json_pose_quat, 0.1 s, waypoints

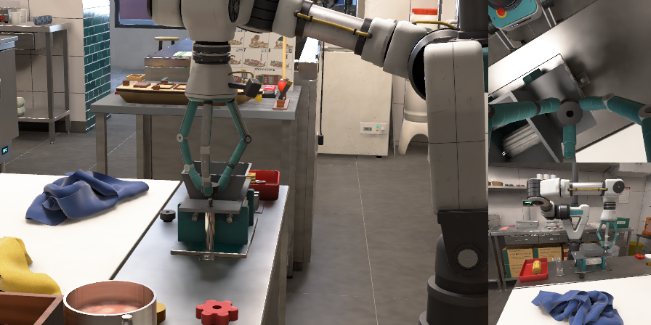R 424 143 967, 0 0 -100, 80 61 0, 24, tips 0 -18 198, 16 9 199, -16 9 199. Base. Camera 83 1391 1309, 22 -95 -23, -97 -23 2
{"arm": {"position": [0.424, 0.143, 0.967], "rotation": [0.001, 0.444, 0.896, 0.002], "gripper": 0.024, "thumb": [0.000, -0.018, 0.198], "index": [0.016, 0.009, 0.199], "middle": [-0.016, 0.009, 0.199]}, "base": [0.000, 0.000, 0.000]}

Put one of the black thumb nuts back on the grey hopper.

{"arm": {"position": [0.425, 0.143, 0.958], "gripper": 0.009, "thumb": [0.000, -0.005, 0.194], "index": [-0.002, -0.001, 0.192], "middle": [0.003, -0.001, 0.191]}}
